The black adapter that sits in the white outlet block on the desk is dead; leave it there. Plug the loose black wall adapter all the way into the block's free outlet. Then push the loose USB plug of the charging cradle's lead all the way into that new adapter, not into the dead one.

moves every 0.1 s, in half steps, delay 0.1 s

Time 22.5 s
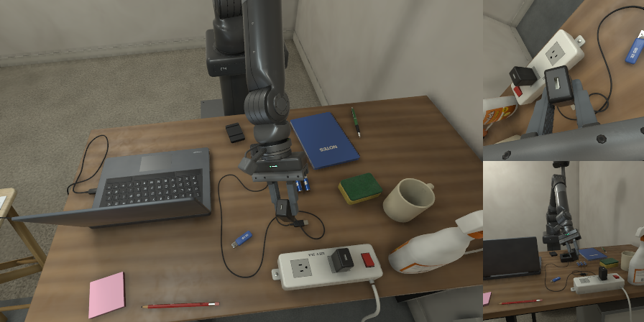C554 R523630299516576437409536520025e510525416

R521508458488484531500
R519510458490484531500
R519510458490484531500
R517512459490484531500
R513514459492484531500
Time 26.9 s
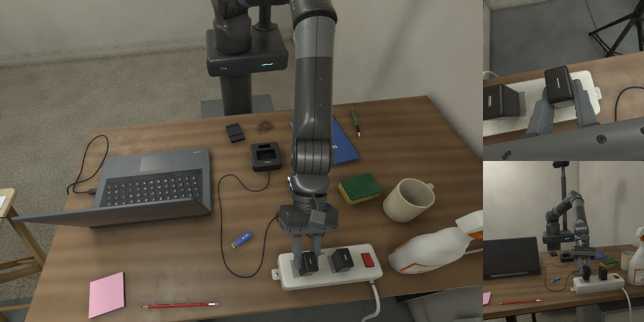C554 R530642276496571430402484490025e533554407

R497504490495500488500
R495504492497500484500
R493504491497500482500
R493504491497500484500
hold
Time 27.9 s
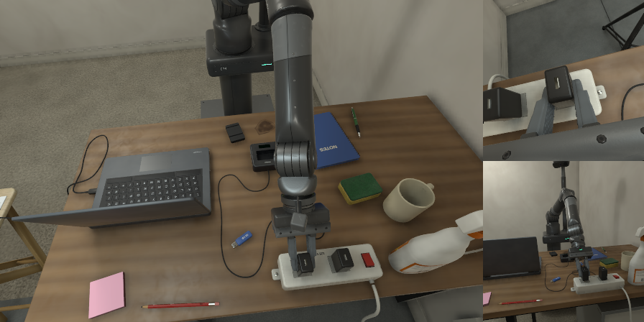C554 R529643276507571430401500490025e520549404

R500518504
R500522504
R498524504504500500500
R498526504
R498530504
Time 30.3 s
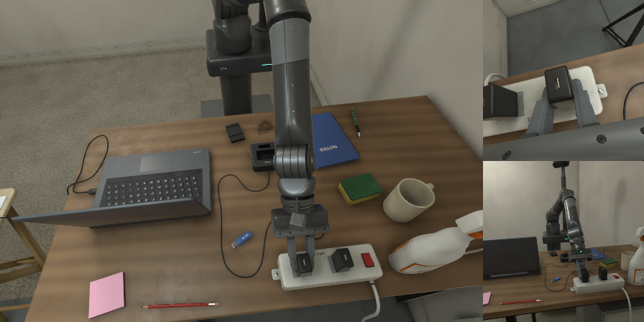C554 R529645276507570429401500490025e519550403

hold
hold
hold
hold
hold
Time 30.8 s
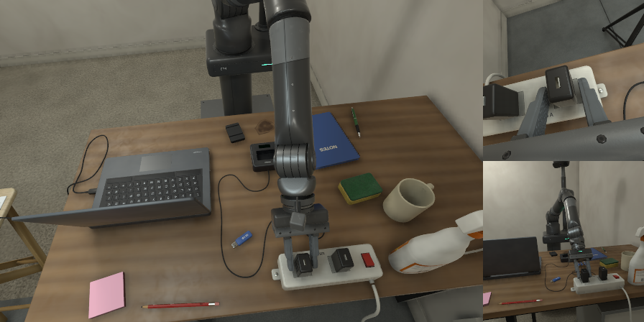C554 R529645277507570429401500490040e519549403

R497496516
R497492534502500498500
R496488545505504490500
R496488546510508481500
R499490536514512475500
R502494526516514473500
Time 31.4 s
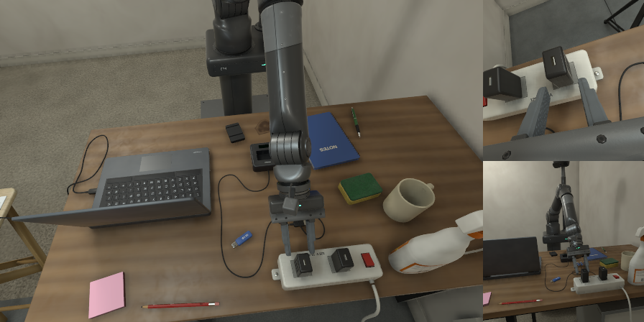C554 R528642286511573432401510494040e512539407

R504494520518514470500
R502492520520514470500
R502494520520516472500
R506494520520516472484
R504494520522516472500e502496504
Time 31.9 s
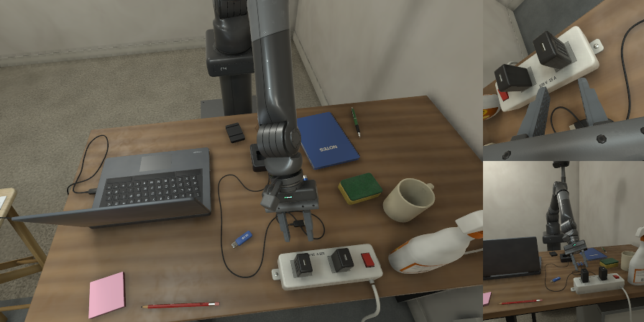C554 R529641292522579443407535512040e508536408

R501492518522516474500e504498502
R508494519522516476500
R506494520524518476500
R508494519524518476500
R506496520524518478500
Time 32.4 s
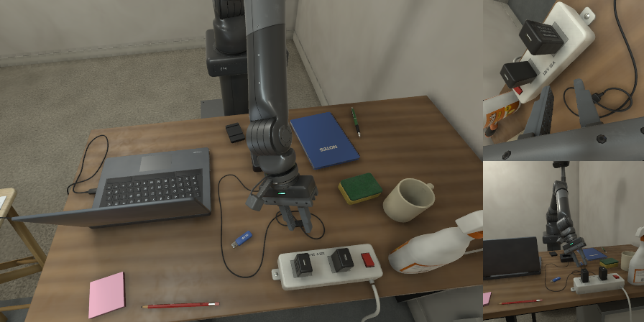C554 R530639297534583455422551536024e508535408

R508498521524518478500
R510500519526518480500
R509502517526518480500
R511506515526516480500
R509510513527518482500
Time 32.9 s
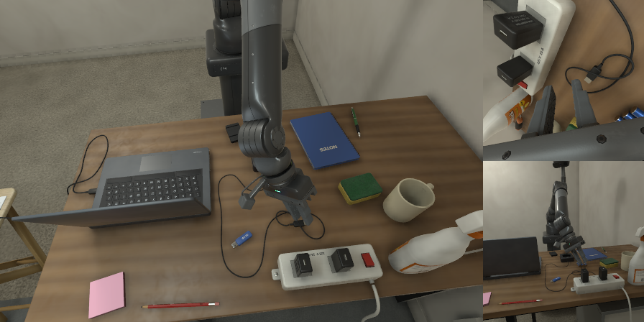C554 R533639302544584468441553561024e507537406

R509514511529518484500
R509516509529518484500
R506516505529518484500
R504518506531518485500
R504516506531518487500
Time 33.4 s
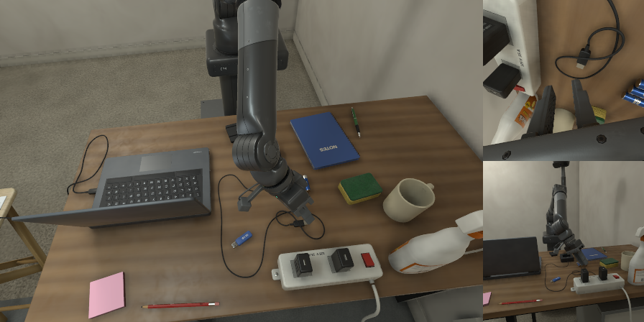C554 R535643305553583483461542582024e506545402

R504516506531516487500
R504516506531516487500
R502518504531518489500
R502516504531516491500
R502514504530514494500
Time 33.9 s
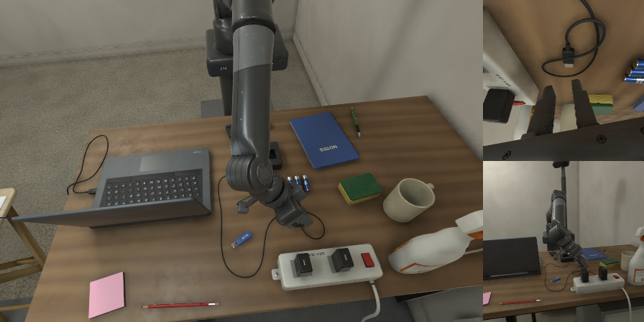C554 R536648306560580498479518596024e504556396

R502512504526512494500
R500510502518510495500
R498506502512508497500
hold
R500502500502500500500
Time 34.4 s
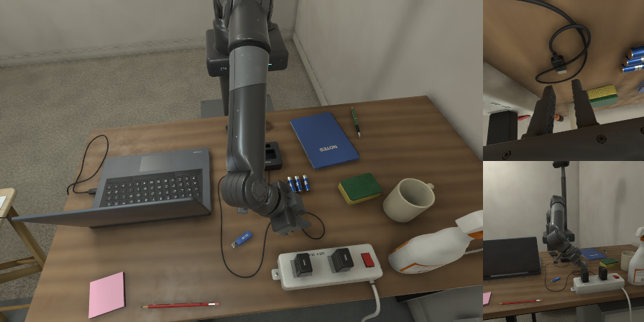C554 R536650307563577506489501599024e503562394

hold
R500500500
hold
hold
R502502500500500500497
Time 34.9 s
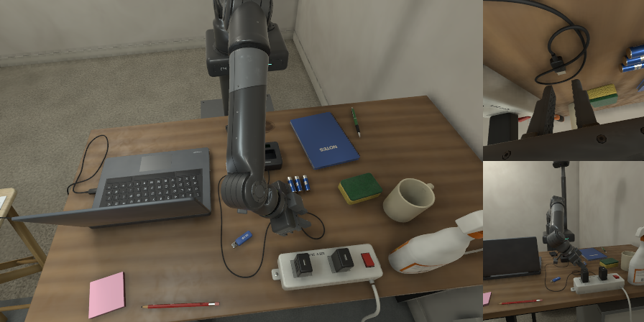C554 R536651307564577507489500599024e502563394

R504506502
R506508502
R506508502
R506508500500500498500
R506510500
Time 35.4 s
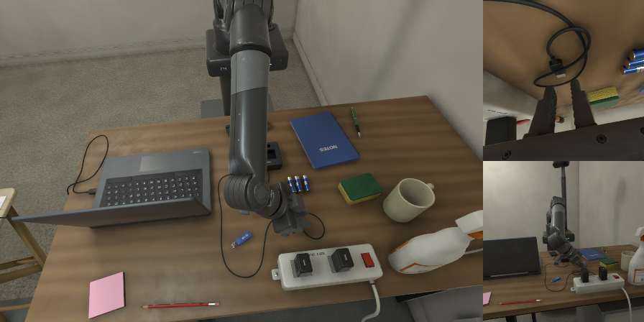C554 R538653307564577507489500599021e503564394

R506510502
R504508502
R498508500
R494508498
R494508498
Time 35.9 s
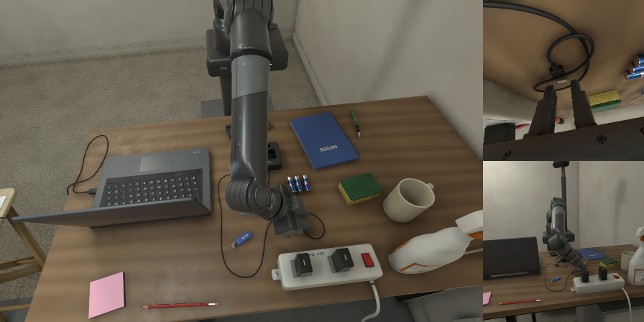C554 R538655307564576507489500599021e503566393

R494506500
R496506500
R498506500
R498508500
R500508500
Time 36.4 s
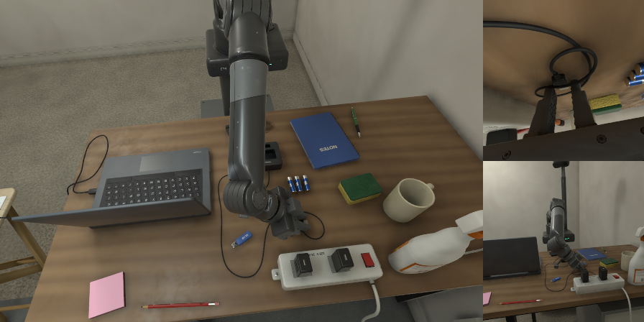C554 R537657307564576507489500599021e502567393

R500500500
hold
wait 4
R494500500
R488500499
R484498497500502502500
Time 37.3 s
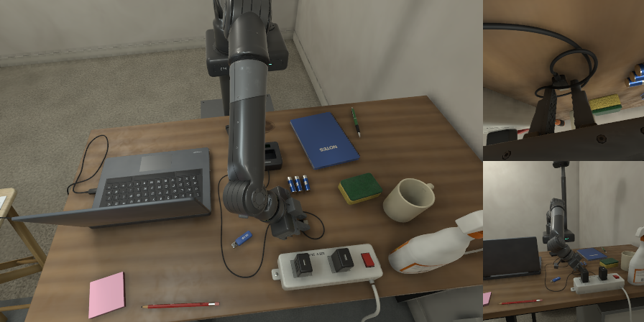C554 R536657307564576507489500599021e501567393

R486500499500502502479
R490500499500500500500
hold
R498500500
hold
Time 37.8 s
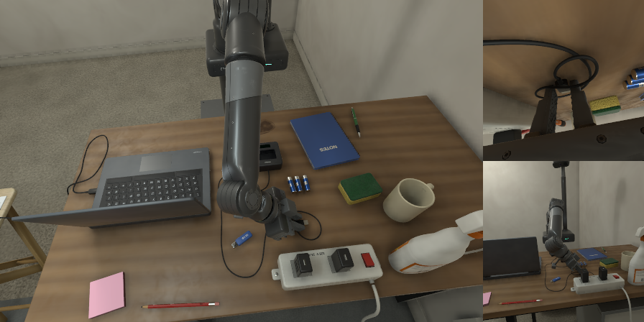C554 R534657307564577507489500599015e500567393

hold
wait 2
R508486501500502502500
R514474501500506502500
R514470499502514504500
R508476497505522508500
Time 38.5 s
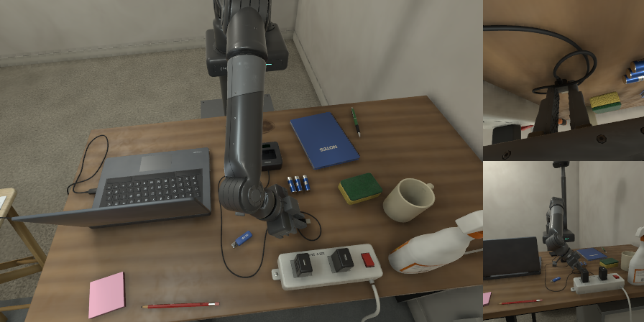C554 R535654307563577505493500600015e503562394

R504472496503528510500
R500472496503532510500
R500470496503534510500
R498470494501534510500
R498470494501534508500
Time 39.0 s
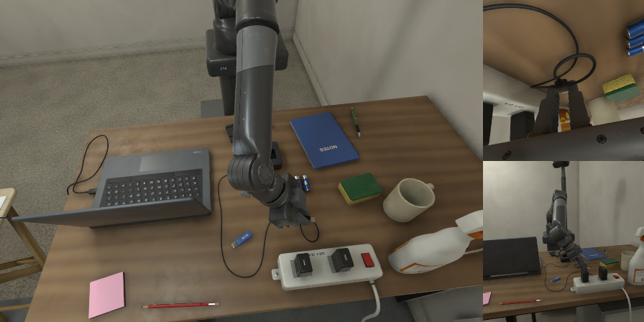C554 R536646306556583490521497598015e509549401

R498470494500534506500
R495470492500534506500
R495470492500536506500
R493472493500536504500
R495470492498534504500
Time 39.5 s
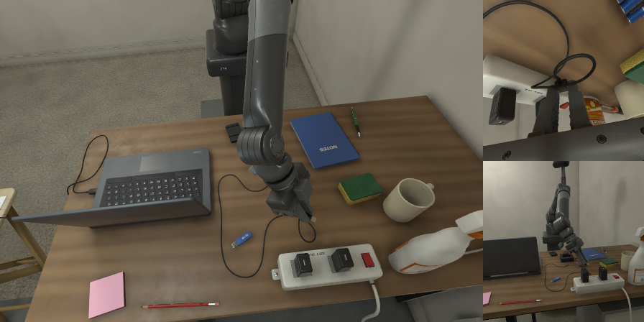C554 R535638304545585474552499585015e515539408

R493470491498534502500e532476527
R491470491496536502500
R489472489496536500500
R489470485496534500500
R489476483496534498500
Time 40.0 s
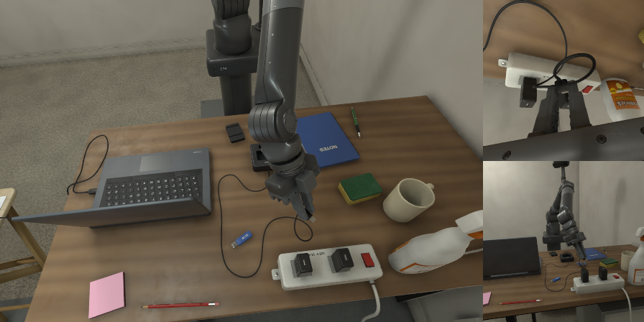C554 R532631301533585459577501564015e523533414

R488478479494534498500
R486484475492534499500
R486492473492534497500
R486500471492534495500
R487504469492534495500
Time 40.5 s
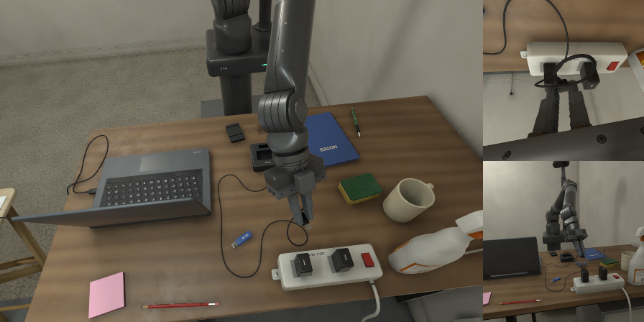C554 R529626294519582445593502536015e529535416

R492506473492530497500
R492506479492524497500
R495506484494518497500
R495502488496512496500
R500502494498506498500
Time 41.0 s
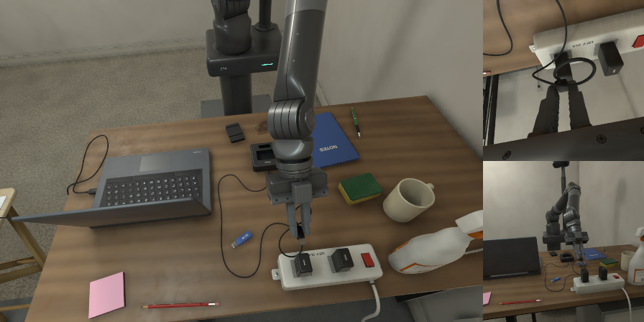C554 R526628288509577437599500514015e534539416

hold
hold
hold
R501502486
R502504470
R500508456500502500500
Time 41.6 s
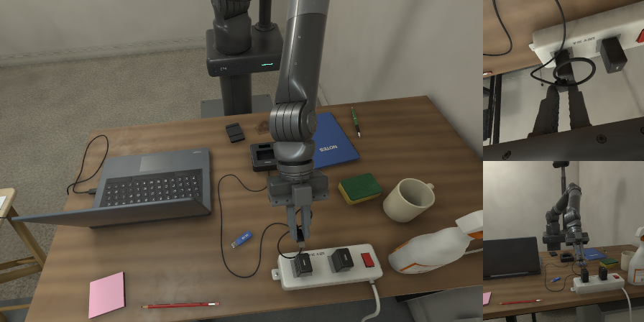C554 R526629286508577436599500512015e534543414

R502510452
R503514462
R502514474
R501510488
hold
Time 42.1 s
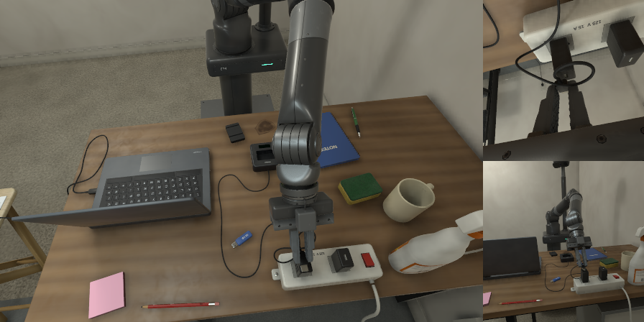C554 R527632276507577436599500511015e533553408

hold
R500500500
hold
R500502500
R498504500
R498506500
R500506500
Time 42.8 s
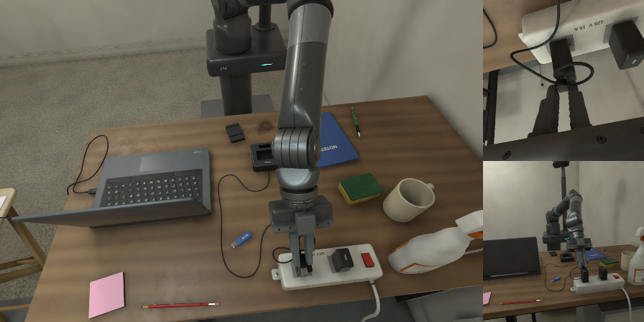C554 R527633276507577436599500511015e533553407

R502506500
R500504500
R500504500
R500506500
R500500500
hold
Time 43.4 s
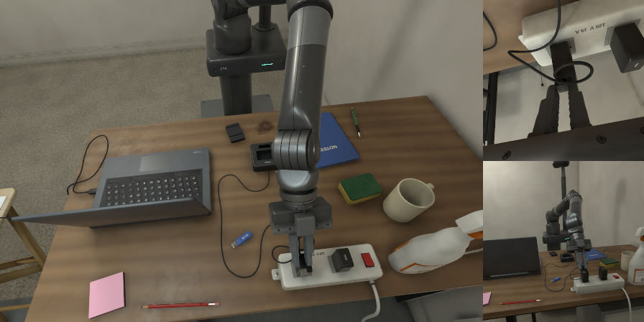C554 R527634276507577436599500511015e533554407

hold
hold
hold
hold
R500500500500500500510
R500500500500500500508
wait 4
R500498500500500498500
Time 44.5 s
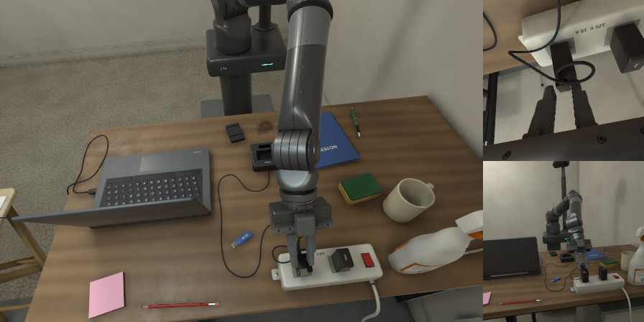C554 R527634276507577436599500511023e533554407

R498498500497502486500
R498498500494504474500
R496498500493504468500
R498498500495502468500
R498498500495500468500
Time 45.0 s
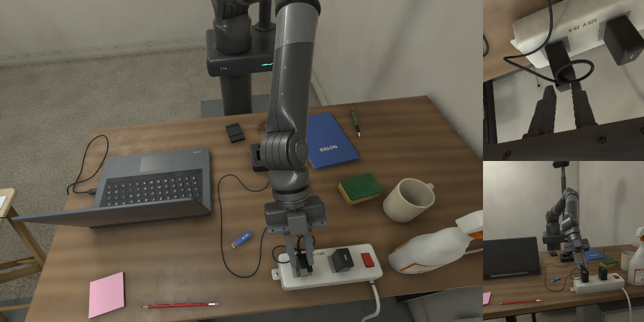C554 R526634276520572433598482509023e521547405

R500500500493502466500
R498502500493502466500
R500502500496502470500
hold
R500500500500500494500
